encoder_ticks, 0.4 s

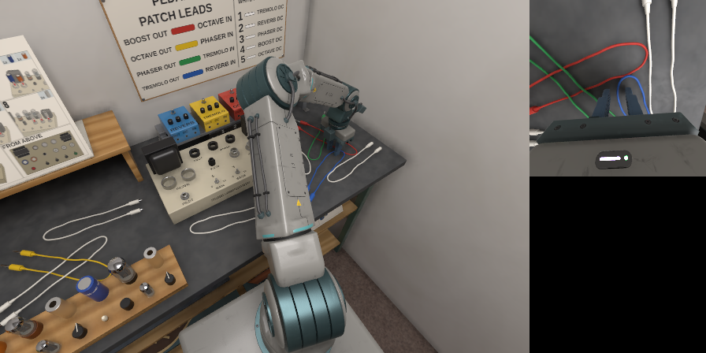R joints 15 57 -52 88 49 55 7, 456 -441 17, 1 -9 -100, -100 -6 0, 27. Torso joints 517. Base. Head -30 50. Camera -9 111 665, 56 -32 -76, -50 -87 0
2221,2698,1461,3050,2604,2669,2125,27,517,0,0,2048,1707,2613

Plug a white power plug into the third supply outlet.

2223,2701,1466,3050,2606,2663,2125,27,517,0,0,2048,1708,2613
